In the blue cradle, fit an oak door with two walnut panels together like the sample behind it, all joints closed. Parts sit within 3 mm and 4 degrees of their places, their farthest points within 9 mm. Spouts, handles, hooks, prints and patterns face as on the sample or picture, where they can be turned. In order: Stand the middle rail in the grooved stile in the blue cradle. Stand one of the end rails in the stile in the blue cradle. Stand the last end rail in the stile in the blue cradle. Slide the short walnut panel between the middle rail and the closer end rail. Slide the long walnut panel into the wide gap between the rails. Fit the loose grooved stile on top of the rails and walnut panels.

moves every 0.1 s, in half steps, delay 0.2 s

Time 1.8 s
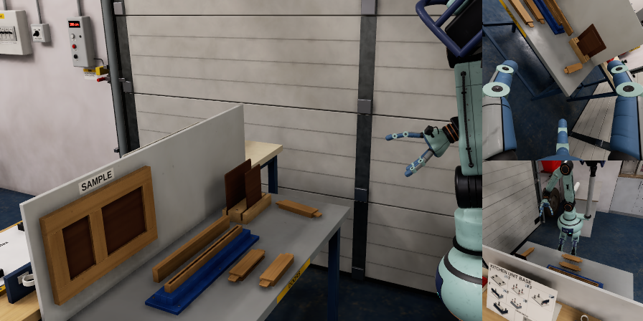C519 R626645647417554514504480598142t500418647i571541647m429541647e644548589

hold
R500494500
R499480502e501482498
R499462502e503464500
R499452502e501454498
R499450502e501454496
R500452500e503454500
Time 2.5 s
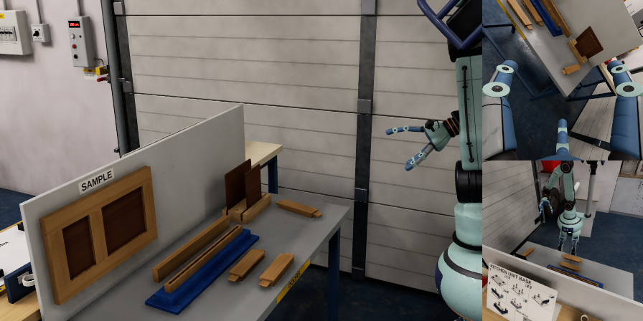C519 R626639648417554514504480598142t500418647i571541647m429541647e644544588

R500466500e509454511
R502484501e510466516
R503498500
hold
hold
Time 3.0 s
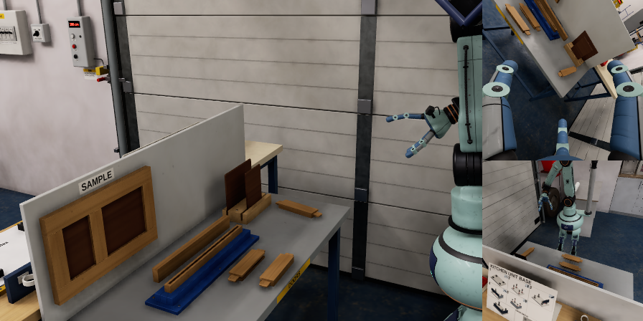C519 R625630648417554514504480598142t500418647i571541647m429541647e645532589

hold
hold
B504498502
B512493506
R497500503 B524487512
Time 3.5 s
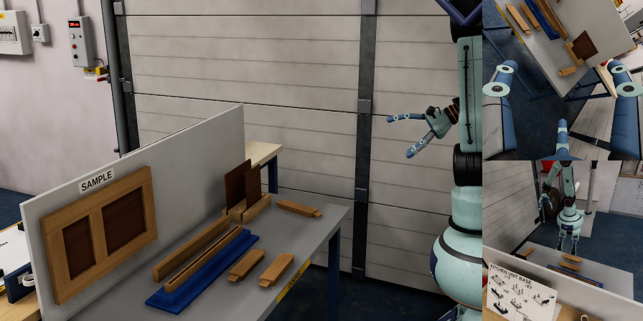C519 R626630648417554514504480598142t500418647i571541647m429541647e645532589

B536482519
B545477524
B551474526
B555472528
B555472528
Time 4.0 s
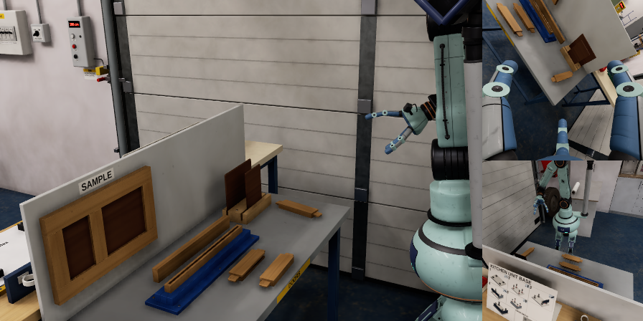C519 R609630661416554509498480598142t500418647i571541647m429541647e634532601

B551474527
B546477524
B538481520
B528486515
B516491509
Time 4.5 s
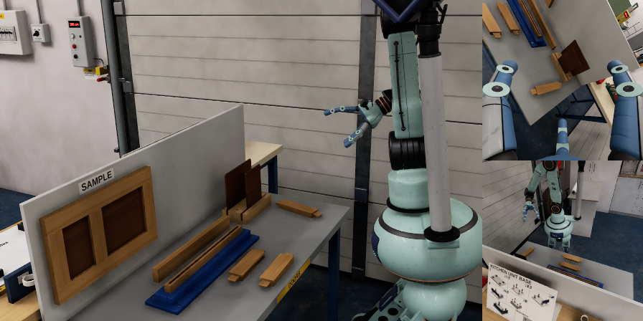C519 R579630680416554500488480597142t500418647i571541647m429541647e610532624

hold
hold
hold
hold
hold
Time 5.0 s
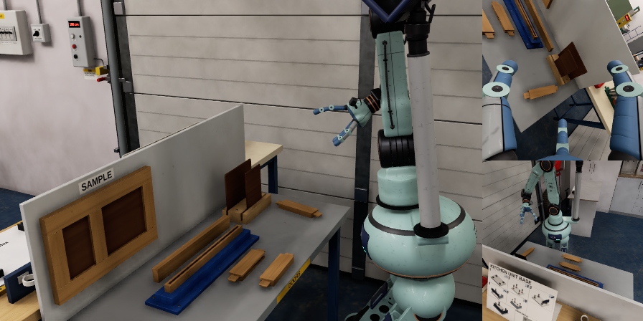C519 R573630683416554499486480597142t500418647i571541647m429541647e603532629

hold
hold
R495504493497498497500t500502500i498499500m502499500
R491508486492494493500t500512500i490494500m510494500
R483514474489490488500i490494500m510494500
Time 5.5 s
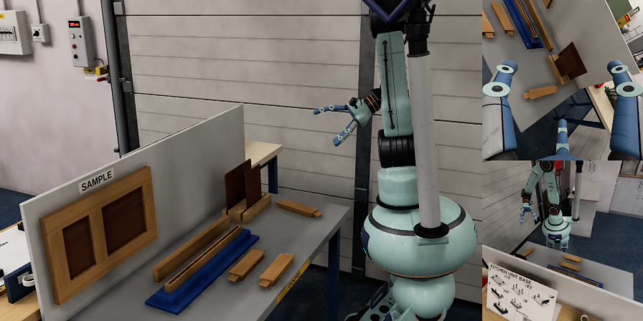C519 R573630683416554498486481597142t500418647i571541647m429541647e603532629

R475520465485486484500t500510499i491495499m509495499
R469524457483482480500t500507499i491495499m509495499
R466526454483478477500t500505500i490495500m510495500
R466526451483476477500t500505500i489494500m511494500
R466526451486474477500t500506500i489494500m511494500
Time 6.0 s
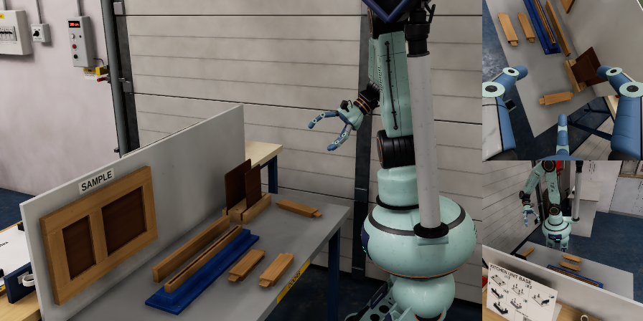C519 R567635673426564481472496596114t500434646i556532646m444532646e602532627

R466526454489474477500t500508500i490494500m510494500
R465526455490474475500t500508500i496497500m504497500
R464526453493472475500t500509500i497498500m503498500
R464526453496470478500t500509500
R463524451499472477500t500501500i493496499m507496499
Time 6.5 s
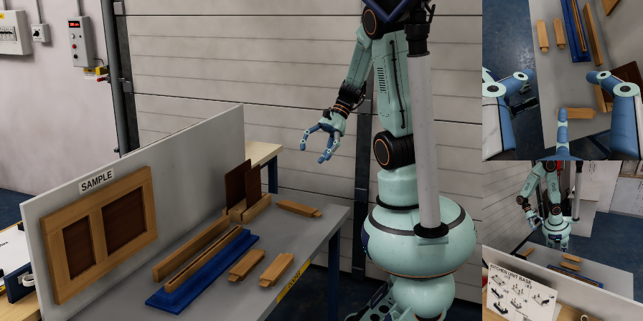C519 R558643659451576457450516585087t500444646i543525647m457525647e601533628

R461526450500472476500t500513499i479488496m521488496
R461526447503470479500t500506500i494497500m506497500
R461528444506470478500t500501500i507504501m493504501
R460530443509472481500i512507502m488507502
R456532438512472481500
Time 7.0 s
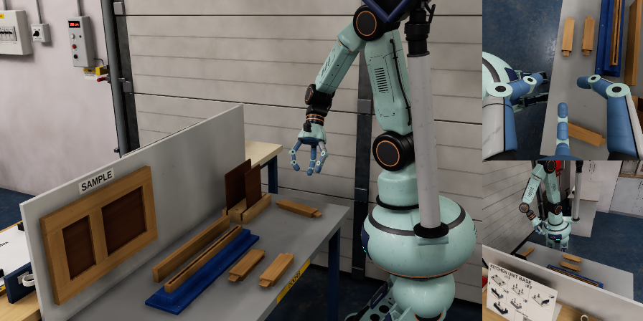C519 R549651645483584448433529568060t500457646i531518645m469518645e596534631

R455532433515472483500
R452534428516472485500
R451538422519474487500
R449540418522476493500
R448542414524478497500
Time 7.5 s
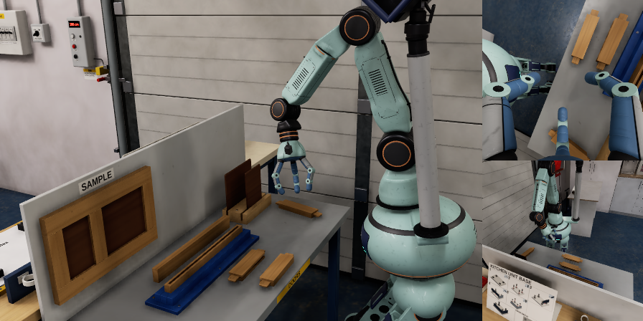C519 R538660627512591460422534553078t500453646i541524647m459524647e585537632

R448542414523482501500
R451542414520486504500
R452542415519488509500
R452544412518492510500
R455546412515496513500
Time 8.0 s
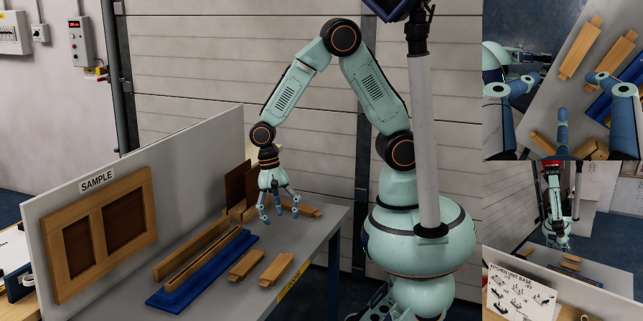C519 R524672605518597484414524544079t500453646i541524647m459524647e569543623

R456548413512498516500
R459548419510500516500
R466548427508502515500
R474546439505504512500
R483538459502504510500
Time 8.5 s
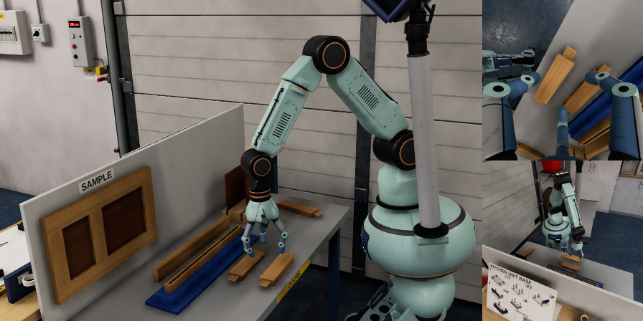C519 R512685581506600498410507544079t500453646i541524647m459524647e557553607

R490526478500504506500
R497512492500502503500
hold
R502500501
hold
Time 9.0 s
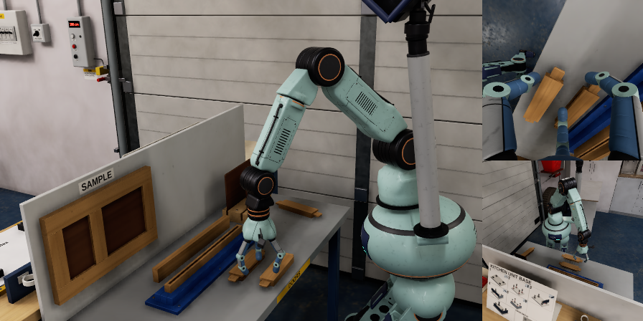C519 R508692573500600500411500546079t500453646i541524647m459524647e552559599

R499500502
R488500505
R474498512500502500500
R452496519
R434496527
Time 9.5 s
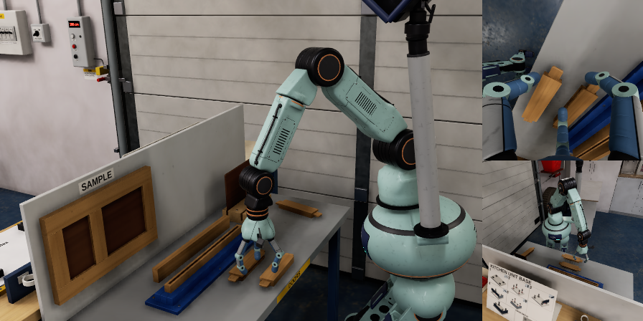C519 R507692574500600500411500546079t500453646i541524647m459524647e551559600

R427500532
R431502533
R452502524
R474504517
R489502509500502500500
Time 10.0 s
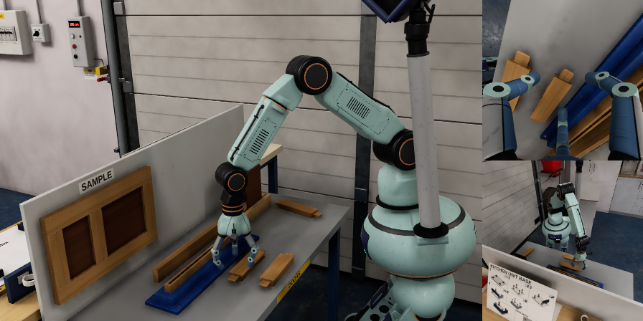C519 R490692581501600500412501547079t500453646i541524647m459524647e545565603

hold
hold
hold
R505508510
R513518522
R521532537502498501500
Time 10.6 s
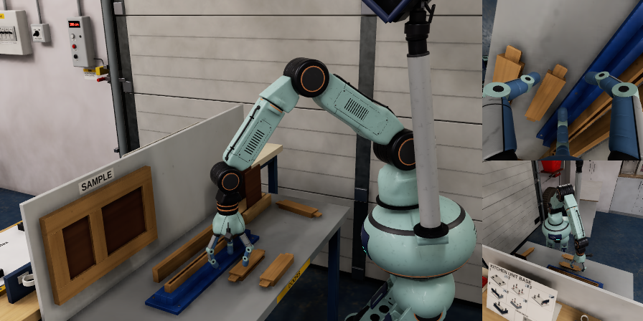C519 R487692583501600500412501548079t500453646i541524647m459524647e543567605

R527540545m501500500
R524544542t500507500i491495499m509495499
R519542533t500503500i497498500m503498500
R511532521t500510499i488493498m512493498
R505518510t500499500i502501500m498501500
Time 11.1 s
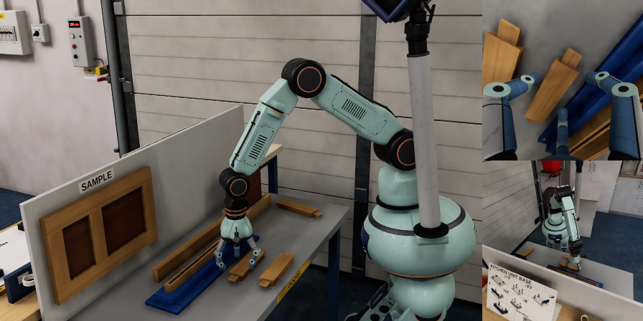C519 R493702593500600500412500547070t500456646i537522646m463522646e540569609

R503508503
Ri506503501
hold
Rt500506500i495497500m505497500
Rt500512500i490494500m510494500
